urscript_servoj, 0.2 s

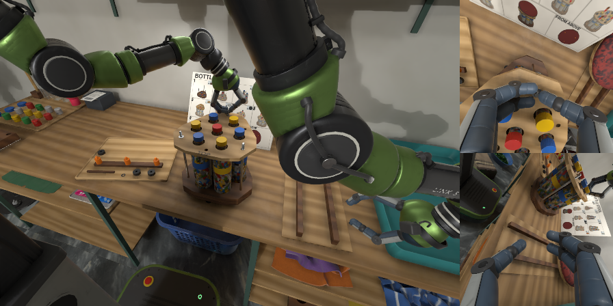R joints 78 22 57 0 -106 -121, 232 -566 178, 41 74 -54, 63 19 75, 32, tips 0 -25 145, 12 24 147, -12 24 147. L joints -36 23 72 31 -63 134, 529 -175 233, 1 -7 -100, 24 -97 7, 2, tips 0 12 130, 12 -7 131, -12 -9 131. Torso joints 844. Base. Camera -124 -343 604, 74 18 -64, 24 -97 0
servoj([1.3656, 0.3835, 1.0007, -0.0012, -1.8513, -2.1072]) # right
rq_move(191) # right
set_thumb([0.000, -0.025, 0.145]) # right
set_index([0.012, 0.024, 0.147]) # right
set_middle([-0.012, 0.024, 0.147]) # right
servoj([-0.6262, 0.4045, 1.2638, 0.5357, -1.0944, 2.3308]) # left
rq_move(250) # left
set_thumb([0.000, 0.012, 0.130]) # left
set_index([0.012, -0.007, 0.131]) # left
set_middle([-0.012, -0.009, 0.131]) # left
set_torso([0.844])
set_base([0.000, 0.000, 0.0000])

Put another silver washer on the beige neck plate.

set_thumb([0.000, -0.024, 0.146]) # right
servoj([-0.6255, 0.4017, 1.3164, 0.5238, -1.1373, 2.3579]) # left
rq_move(233) # left
set_thumb([0.000, 0.016, 0.130]) # left
set_index([0.012, -0.012, 0.131]) # left
set_middle([-0.012, -0.013, 0.131]) # left
set_base([0.000, 0.000, 0.0002])
